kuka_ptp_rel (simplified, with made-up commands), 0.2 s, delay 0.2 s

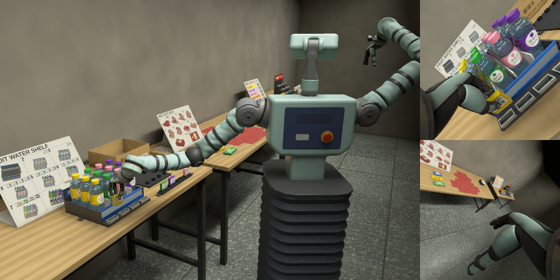R joints 7 130 22 86 152 -94 41, 381 -409 612, 0 0 -100, 100 0 0, 81, tips 13 -10 103, 18 89 104, 3 90 105. L joints 11 43 132 74 36 -102 -37, -52 785 106, 6 9 -99, -50 -86 -11, 8, tips 13 -28 105, 18 -48 106, 3 -50 105. Torso joints 374. Base. Camera -1354 420 759, 95 -2 -30, -2 -100 0

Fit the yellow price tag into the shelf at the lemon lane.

R: PTP_REL {A1 0.01, A2 0.05, A3 0.02, A4 -0.06, A5 0.06, A6 -0.05, A7 0.00}
L: PTP_REL {A1 -3.06, A2 -0.54, A3 -2.27, A4 -5.44, A5 1.12, A6 5.89, A7 -1.69}
L: GRIP(0.0)
